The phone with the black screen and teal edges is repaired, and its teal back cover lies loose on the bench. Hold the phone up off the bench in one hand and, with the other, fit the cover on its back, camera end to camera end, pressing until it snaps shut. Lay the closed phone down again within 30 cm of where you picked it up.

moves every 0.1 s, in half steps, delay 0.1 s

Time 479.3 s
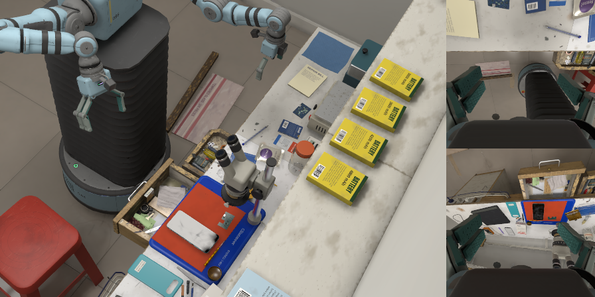C555 R447847508522587456569518570120e375789527 L575884604500600500448500415120e527845633

hold
R502498498500502498500
R510490488502508490500
R524476468504520474500
R538460444509534457500
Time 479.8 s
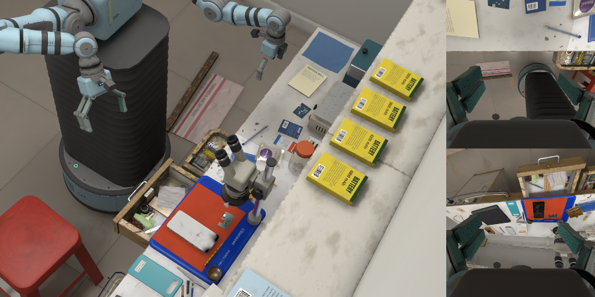C555 R449846506525586456572514568120e375789527 L575885604500600500448500415120e527845633

R544446420514546442500
R544434398520558428500
R536428376528570418500
R521432357540578411500
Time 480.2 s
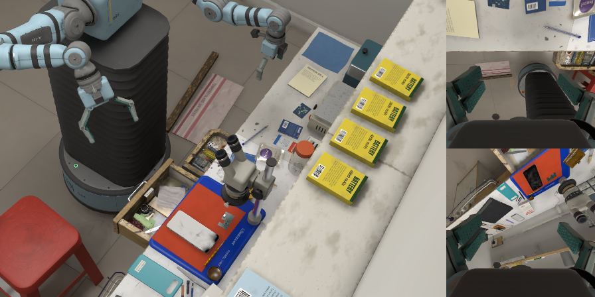C555 R457834489545577455588471537120e373801522 L575885604500600500448500415120e527845633

R505448343551584405500
R493478339559588405500e539614462
R488516344568586410500
R493554355577584416500
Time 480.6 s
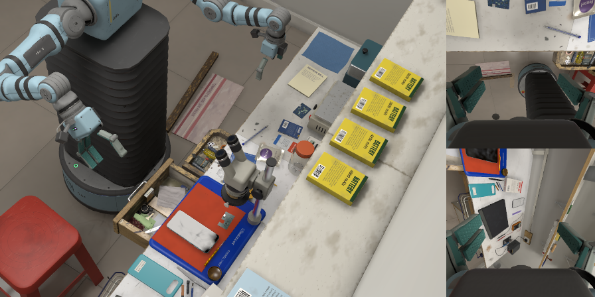C555 R457827457563561451552421468120e377820515 L575884604500600500448500415120e527845633

R503592375584580423500
R518618406584572435500
R535632439580562447500
R550634470576552458500
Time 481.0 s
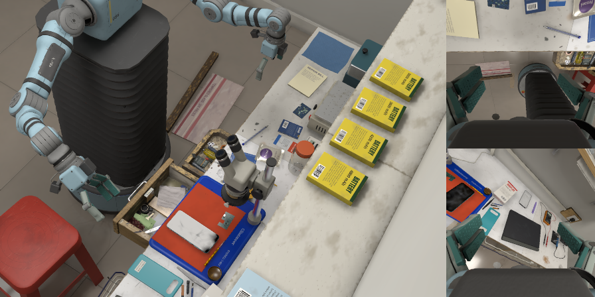C555 R459847434568557454483451415120e394839510 L575885603500600500448500415120e527845634

R558628492571544468500
R559610508561534478500
R552584517545524485500
R537558519532516493500
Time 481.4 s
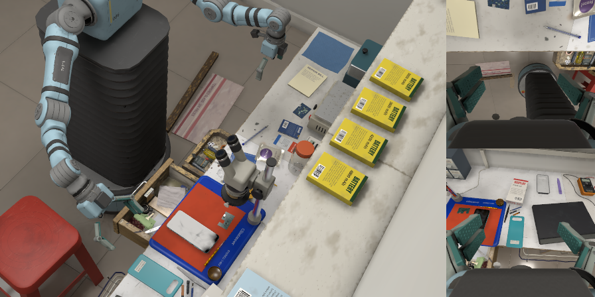C555 R471872433570562463453502412120e410847510 L575885603500600500448500415120e527845633

R518530513517508497500
R505510505
hold
hold
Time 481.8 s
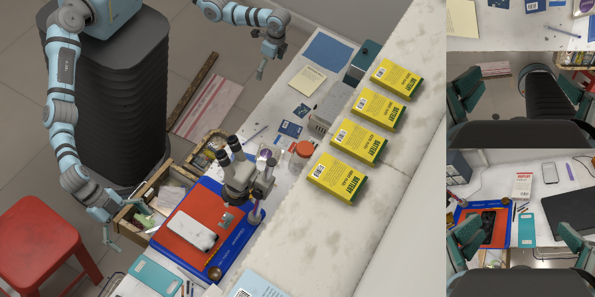C555 R475877435570563466448512415120e415849510 L575885604500600500448500415120e527845633

hold
R500502502 L500502502
R500508502e500510500 L500508502e500510500
R500520500e502520500 L500520500e500522500
R500534500e502534500 L500534500e500534500
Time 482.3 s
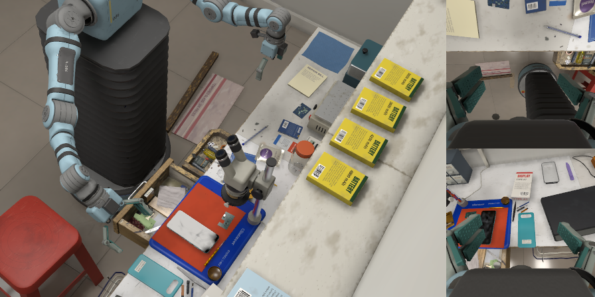C555 R474878435570563466448512415120e415849510 L575885604500600500448500415120e527846634

R500544500e500542500 L500544500e500542500
R500554500e500548502 L500556500e498550502
R500550500e502546500 L500550500e500548500
R500544500e502544500 L500544500e500544500
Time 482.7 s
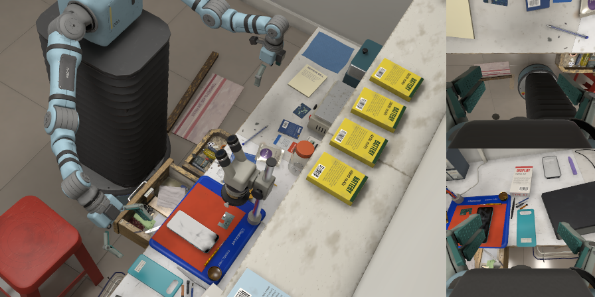C555 R474887435570564467448512415120e415858511 L575895604500600500448500415120e526855634

R500538500e500542500 L500538500e500540500
R500538500e500542500 L500540500e500542500
R500542500e500544500 L500542500e500544500
R500546502e500546500 L500546500e500546500
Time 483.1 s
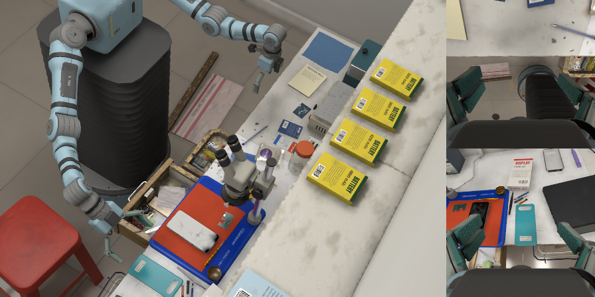C555 R475896435570563466448512415120e415866511 L575904604500600500448500415120e526864634

R500542500e500544500 L500542500e500542500
R500542500e500544500 L500542502e500544500
R500542500e500544500 L500542502e500544500
R500544502e500546500 L500546500e500544500
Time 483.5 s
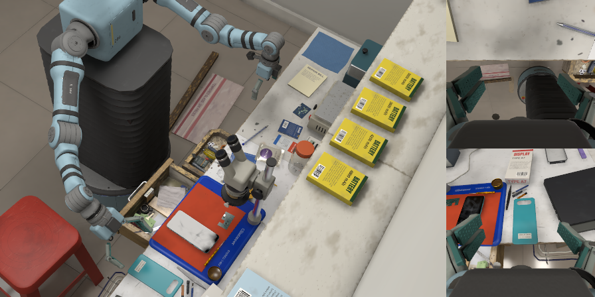C555 R475906434570563466448512415120e415876511 L575913604500600500448500415120e526873634

R500540500e500542500 L500542500e500542500
R500540500e500542500 L500540500e500542500
R500534500e500540498 L500532500e502538500
R500522502e498530498 L500520500e502528498
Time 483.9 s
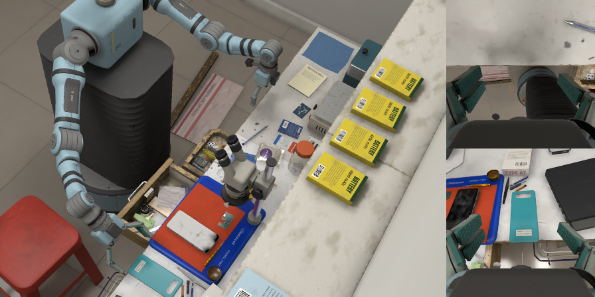C555 R475915435570563466448512415120e415885511 L575922604500600500448500415120e526882634

hold
L500502502
hold
hold
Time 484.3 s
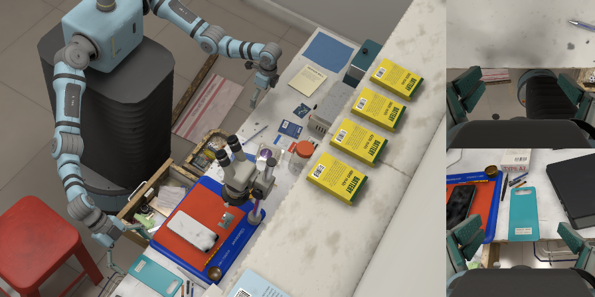C555 R475917435570563466448512415120e415889510 L575924603500600500448500415120e527885633

R500502500
R500504500500500500466
R500510498
R503520496499500496500
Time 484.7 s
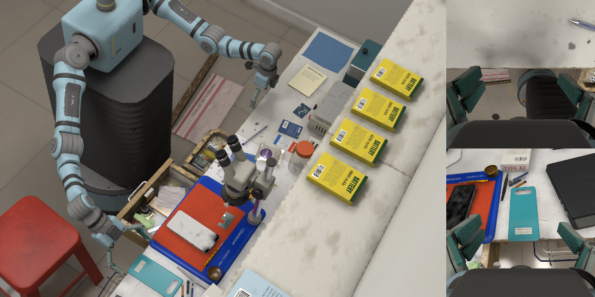C555 R475918435570563466448512415118e415889510 L575925604500600500448500415120e527886634

R505534495497502493500 L500500500
R503546494495502493500
R503544494495500493500
R503538494
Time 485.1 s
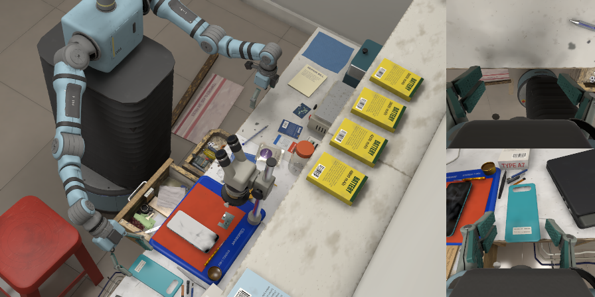C555 R475924434572560465448512415086e416891511 L575925604500600500448500415120e527885634

R503524496
R502514500
R502508500
hold
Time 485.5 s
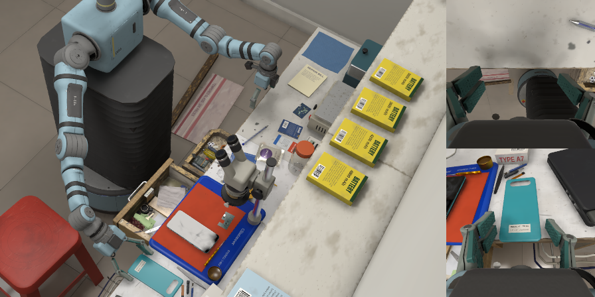C555 R476929433573558464449512415086e418891511 L575925604500600500448500415120e527885633

hold
hold
hold
R500504502502500498482
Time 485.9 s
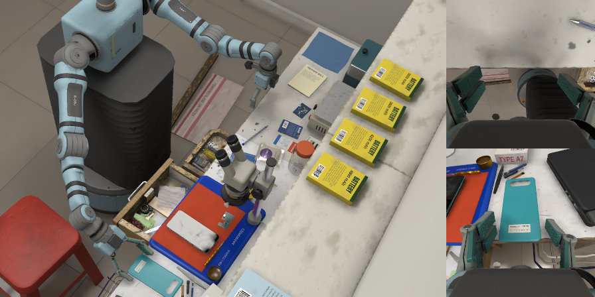C555 R476930433573558464448512415086e418891511 L575925604500600500448500415120e527885633

hold
hold
hold
hold
